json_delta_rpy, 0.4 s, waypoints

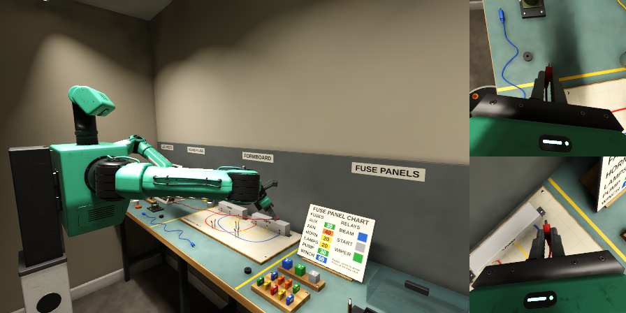R 722 -363 125, 46 -29 -84, -54 -84 0, 12. L 504 246 132, 17 52 -84, 95 -31 0, 12. Base. Camera -134 -1051 563, 66 74 -13, 74 -67 -3

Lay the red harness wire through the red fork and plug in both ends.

{"right": {"position": {"x": 2.6, "y": 6.0, "z": -53.2}, "rotation": {"roll": -0.1, "pitch": -0.2, "yaw": 1.4}, "grip": 0.00}, "left": {"position": {"x": 14.0, "y": -1.9, "z": -68.4}, "rotation": {"roll": 0.0, "pitch": -0.2, "yaw": -2.5}, "grip": 0.00}, "base": {"forward": 0.1, "left": 0.1, "turn_left": 0.0}}
